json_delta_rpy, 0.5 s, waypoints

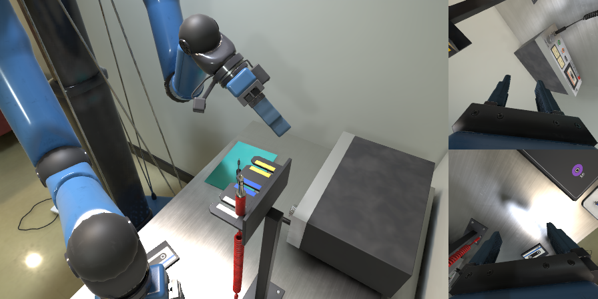R 551 -347 133, 6 0 -100, -68 -74 -4, 94. L 580 12 321, 78 5 -63, -46 73 -50, 52. Camera 754 -402 653, -44 60 -67, 82 58 -2

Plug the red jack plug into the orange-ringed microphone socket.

{"right": {"position": {"x": -1.7, "y": -6.0, "z": 0.0}, "rotation": {"roll": 0.0, "pitch": 0.0, "yaw": -0.7}}, "left": {"position": {"x": -7.4, "y": -61.0, "z": 51.1}, "rotation": {"roll": 11.4, "pitch": -11.7, "yaw": -14.9}}}
